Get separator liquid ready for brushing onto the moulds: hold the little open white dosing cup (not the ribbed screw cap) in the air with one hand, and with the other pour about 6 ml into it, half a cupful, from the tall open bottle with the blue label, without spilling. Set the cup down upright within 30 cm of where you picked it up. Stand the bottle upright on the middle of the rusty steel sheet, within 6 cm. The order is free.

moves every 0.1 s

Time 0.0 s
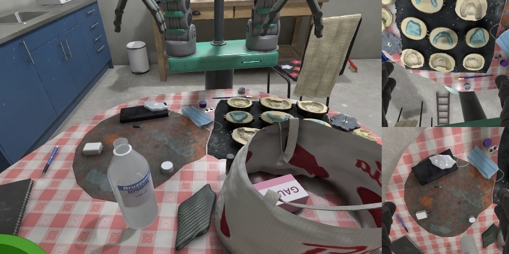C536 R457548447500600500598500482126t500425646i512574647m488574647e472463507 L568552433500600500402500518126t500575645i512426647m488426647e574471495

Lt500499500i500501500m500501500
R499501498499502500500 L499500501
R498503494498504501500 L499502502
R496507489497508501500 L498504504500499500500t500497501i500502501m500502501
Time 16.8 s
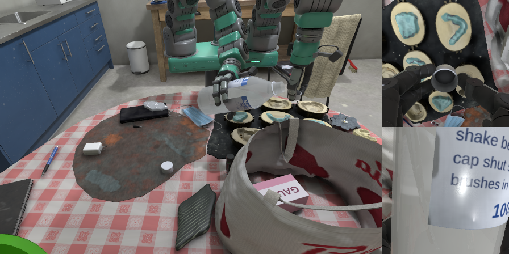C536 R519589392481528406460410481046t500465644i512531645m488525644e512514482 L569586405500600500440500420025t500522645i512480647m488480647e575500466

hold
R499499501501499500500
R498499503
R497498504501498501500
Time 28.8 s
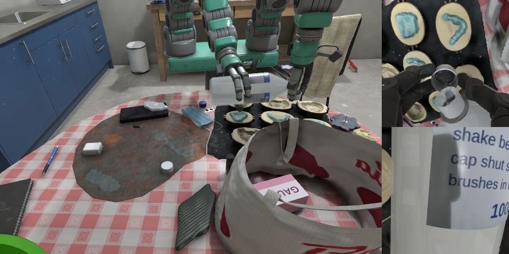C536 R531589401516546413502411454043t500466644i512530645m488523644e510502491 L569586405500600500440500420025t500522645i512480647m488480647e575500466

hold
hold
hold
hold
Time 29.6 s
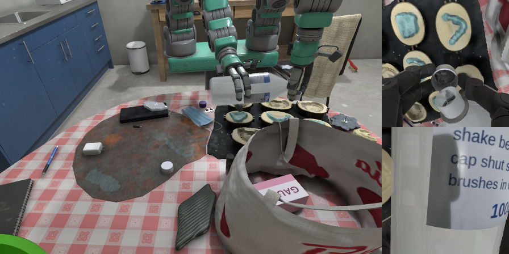C536 R531589401516546413502411454043t500466644i512530645m488523644e510502491 L569586405500600500440500420025t500522645i512480647m488480647e575500466

hold
hold
hold
hold
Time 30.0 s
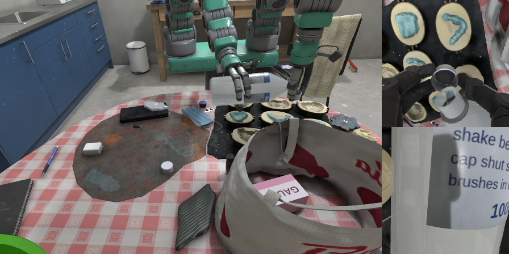C536 R531589401516546413502411454043t500466644i512530645m488523644e510502491 L569586405500600500440500420025t500522645i512480647m488480647e575500466

hold
hold
hold
hold
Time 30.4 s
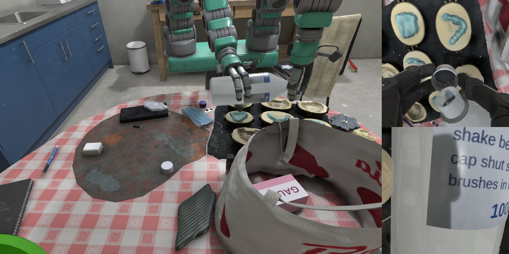C536 R531589401516546413502411454043t500466644i512530645m488523644e510502491 L569586405500600500440500420025t500522645i512480647m488480647e575500466

hold
hold
hold
hold
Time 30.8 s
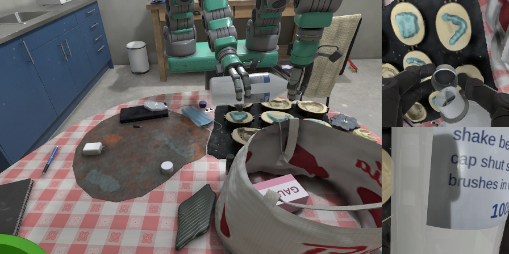C536 R531589401516546413502411454043t500466644i512530645m488523644e510502491 L569586405500600500440500420025t500522645i512480647m488480647e575500466

R500499500500499501500
hold
R500499500501500500500
hold
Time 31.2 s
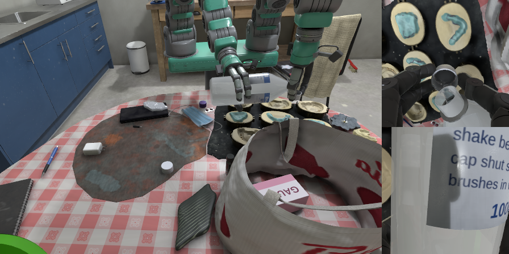C536 R531589401516546413503411454043t500466644i512530645m488523644e510502491 L569586405500600500440500420025t500522645i512480647m488480647e575500466

hold
hold
hold
hold
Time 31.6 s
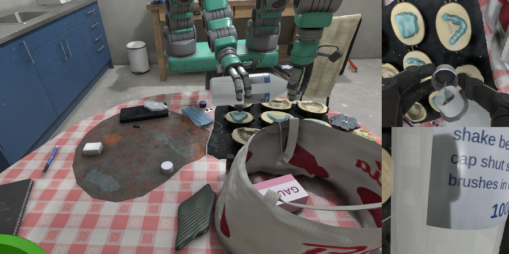C536 R531589401516546413503411454043t500466644i512530645m488523644e510502491 L569586405500600500440500420025t500522645i512480647m488480647e575500466

hold
hold
hold
hold
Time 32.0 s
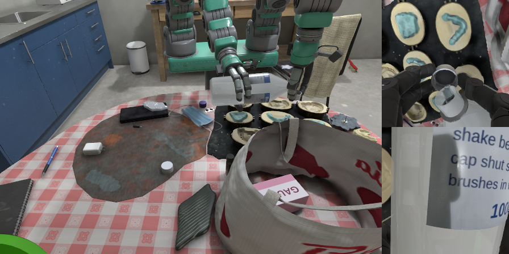C536 R531589401516546413503411454043t500466644i512530645m488523644e510502491 L569586405500600500440500420025t500522645i512480647m488480647e575500466

hold
hold
hold
hold
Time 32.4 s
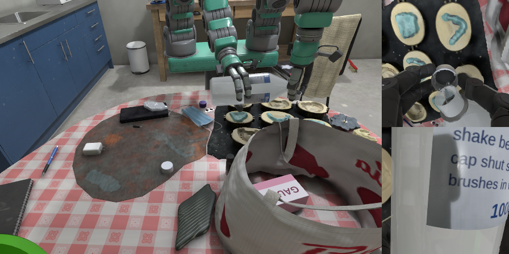C536 R531589401516546413503411454043t500466644i512530645m488523644e510502491 L569586405500600500440500420025t500522645i512480647m488480647e575500466

hold
hold
hold
hold
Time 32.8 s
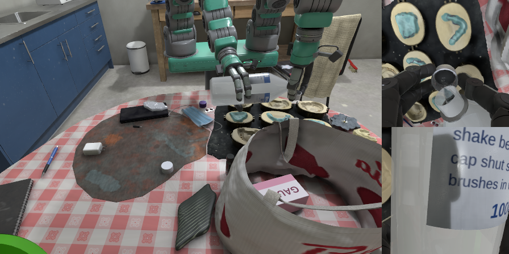C536 R531589401516546413503411454043t500466644i512530645m488523644e510502491 L569586405500600500440500420025t500522645i512480647m488480647e575500466

hold
hold
hold
R500499501501501497500
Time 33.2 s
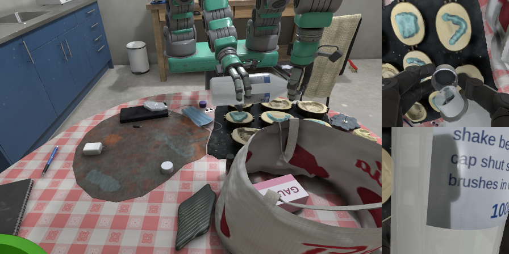C536 R531589401516546413503411454043t500466644i512530645m488523644e510502491 L569586405500600500440500420025t500522645i512480647m488480647e575500466

R500499501501503495500
R500498500502503495500
R499498500502502496500
hold
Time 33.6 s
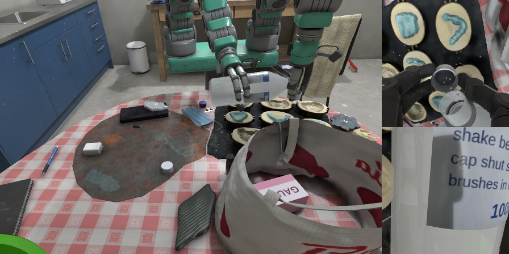C536 R531589401516546413495412452043t500466644i512530645m488523644e508502491 L569586405500600500440500420025t500522645i512480647m488480647e575500466

hold
R500499500
hold
hold
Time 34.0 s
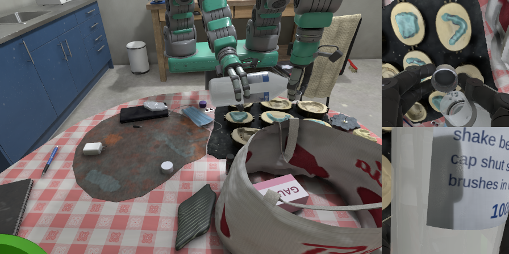C536 R531589401516546413495412452043t500466644i512530645m488523644e507502490 L569586405500600500440500420025t500522645i512480647m488480647e575500466

hold
hold
hold
hold
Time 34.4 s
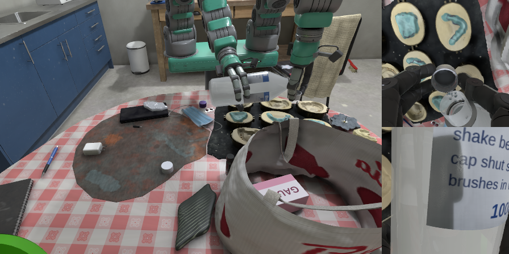C536 R531589401516546413495412453043t500466644i512530645m488523644e507502490 L569586405500600500440500420025t500522645i512480647m488480647e575500466

hold
hold
hold
hold
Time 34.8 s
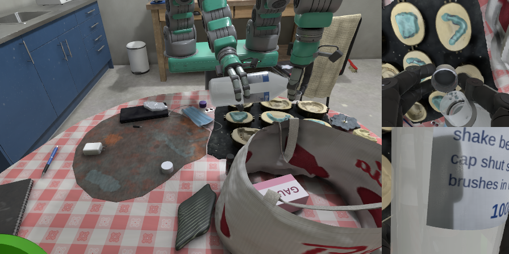C536 R531589401516546413495412453043t500466644i512530645m488523644e507502490 L569586405500600500440500420025t500522645i512480647m488480647e575500466

hold
R497499501500500499500 L505500500
R494499501500500497500 L510500499
R491499501500500495500 L515500499
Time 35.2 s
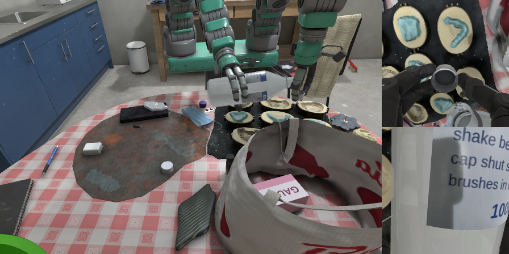C536 R529589401517545412492412453043t500466644i512530645m488523644e504502490 L572586405500600500440500420025t500522645i512480647m488480647e577500465

R489499501500500493500 L517500499
R485500502500500491500 L518501502500501500500
R482500501500500489500 L517502506500502500500
R478500499500500487500 L509503514500504500500
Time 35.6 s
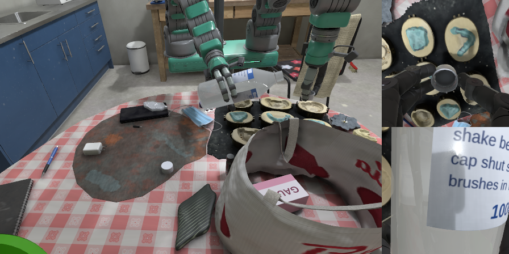C536 R523589402523541412479414454043t500466644i512530645m488523644e488505487 L579587406500600500438500421025t500522645i512480647m488480647e581499466

R474500498500500486500 L498504522500507500500
R471500496501501486500 L490507528500509500500
R470501495502501486500 L487507531500510500500
R468502494502501486500 L484507536501511500500
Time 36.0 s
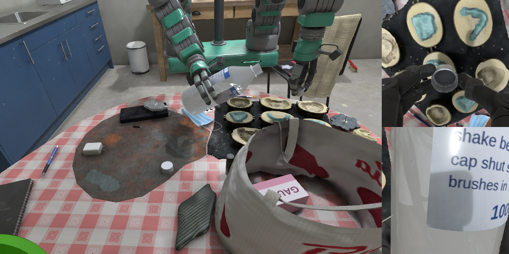C536 R510590400530535411460420455043t500466644i512530645m488523644e462514486 L575590419500600499428499431025t500522645i512480647m488480647e578493475

R467502493501501486500 L482510539501512500500
R467502492502502486500 L481509542501512500500
R468503492502502486500e453531511 L481509542501513500500
R467502492502501486500e460527510 L481509542500513500500
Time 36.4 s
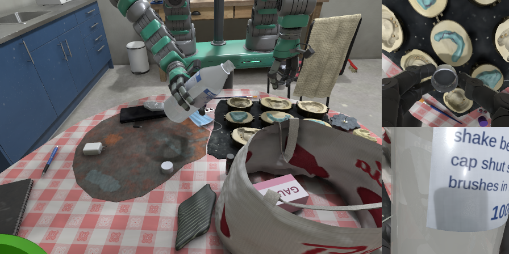C536 R496591397535528411442432456043t500466644i512530645m488523644e438528490 L568594437500600499416499446025t500523645i512480647m488480647e570488487

R466501492501501486500e467520509 L481510542501513500500
R468502493502501486500e473516507 L481509542501513500500
R469502493502502486500e478512505 L481509542501513500500
R467502492502502487500e482506500 L482510542500513500500
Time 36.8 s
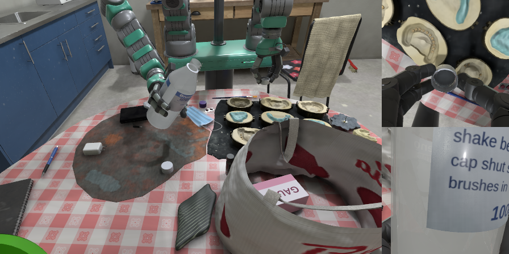C536 R483592394538522410429445456043t500466644i512530645m488523644e425537495 L561598454500600499408500461025t500523645i512480647m488480647e565485500

R467502492502502487500e486499494 L482509543501513500500
R469501493502502486500e489497491 L481509541501513500500
R470502494502502486500e488502493 L481510542501513500500
R469502493502502486500e486506495 L482511541501512500500
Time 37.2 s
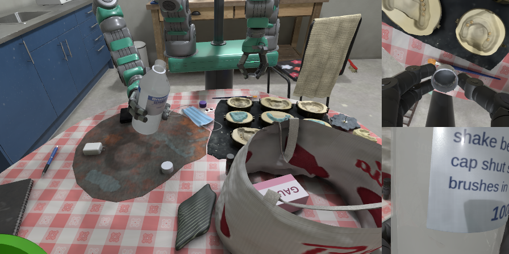C536 R469593391540515410418462457043t500466644i512530645m488523644e419537492 L553603473500600500402500480025t500523645i512480647m488480647e560483512

R469504492502502487500e487509495 L483513537501511500500
R476509494501502488500e490514493 L487521529501509500500
R485517497501502489500e493520491 L492528517500506500500
R492521498501502491500 L497529509
